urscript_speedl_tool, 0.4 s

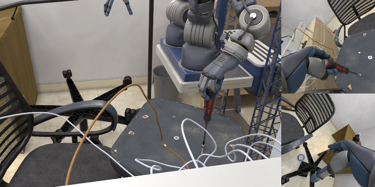R -89 337 1221, 0 100 0, -98 0 -18, 81, tips 13 -10 103, 18 89 104, 3 90 105, -11 90 102. L 193 411 688, -3 100 -3, 86 4 51, 21, tips 12 -20 104, 19 -53 105, 5 -55 105, -8 -36 47. Camera 1289, 0 51 86, 100 -1 0

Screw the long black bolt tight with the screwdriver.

speedl(in_tool([0.001, 0.000, 0.000, 0.00, 0.00, 0.00]), a=5) # right
rq_move(0) # right
set_thumb([0.000, 0.000, 0.000]) # right
set_index([0.000, 0.000, 0.000]) # right
set_middle([0.000, 0.000, 0.000]) # right
set_ring([0.000, 0.000, 0.000]) # right
speedl(in_tool([0.002, 0.004, 0.002, 0.02, 0.09, 2.17]), a=5) # left
rq_move(234) # left
set_thumb([0.000, 0.000, 0.000]) # left
set_index([0.000, 0.000, 0.000]) # left
set_middle([0.000, 0.000, 0.000]) # left
set_ring([0.000, 0.000, 0.000]) # left
